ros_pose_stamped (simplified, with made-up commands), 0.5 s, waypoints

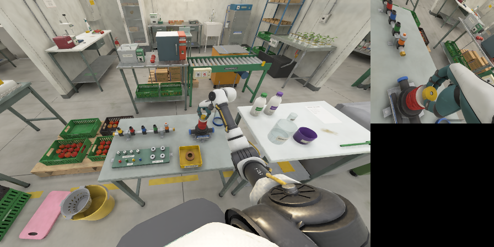R 559 -359 149, -1 1 -100, 90 43 0, 23, tips 14 27 124, 24 64 125, 7 65 126, -9 40 62, -21 39 56. Base. Head -22 46. Camera 67 -36 685, 64 -26 -72, -38 -93 0
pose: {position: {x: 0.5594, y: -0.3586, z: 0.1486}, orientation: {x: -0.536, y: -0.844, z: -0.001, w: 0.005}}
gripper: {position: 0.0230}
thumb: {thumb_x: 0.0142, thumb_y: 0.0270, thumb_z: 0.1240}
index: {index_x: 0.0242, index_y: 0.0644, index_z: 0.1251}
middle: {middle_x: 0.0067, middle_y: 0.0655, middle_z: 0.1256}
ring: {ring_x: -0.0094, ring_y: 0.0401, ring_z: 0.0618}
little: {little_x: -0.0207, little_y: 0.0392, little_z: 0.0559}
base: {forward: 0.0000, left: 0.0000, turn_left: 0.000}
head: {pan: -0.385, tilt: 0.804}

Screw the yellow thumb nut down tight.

pose: {position: {x: 0.5593, y: -0.3578, z: 0.1477}, orientation: {x: -0.904, y: -0.428, z: -0.002, w: 0.001}}
gripper: {position: 0.0083}
thumb: {thumb_x: 0.0183, thumb_y: 0.0529, thumb_z: 0.1151}
index: {index_x: 0.0218, index_y: 0.0506, index_z: 0.1202}
middle: {middle_x: 0.0060, middle_y: 0.0501, middle_z: 0.1187}
ring: {ring_x: -0.0103, ring_y: 0.0409, ring_z: 0.0575}
little: {little_x: -0.0209, little_y: 0.0402, little_z: 0.0518}
base: {forward: -0.0001, left: 0.0002, turn_left: -0.001}
